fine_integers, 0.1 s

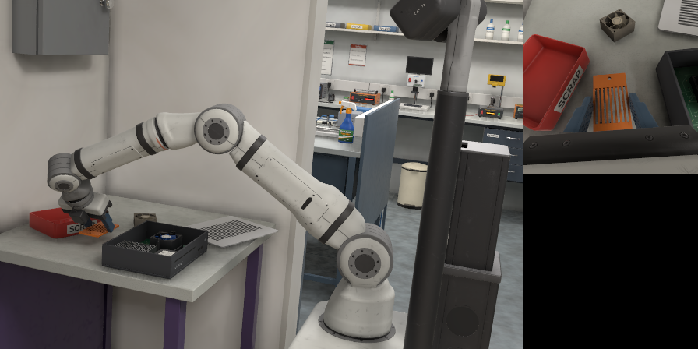R 729 -51 50, 2 -69 -72, -100 -2 -1, 53. Camera -110 1328 544, 29 -93 -21, -95 -31 8
72860,-5086,4967,17876,-17631,7308,5271

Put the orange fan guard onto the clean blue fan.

72123,-5073,5830,17873,-17633,7310,4291
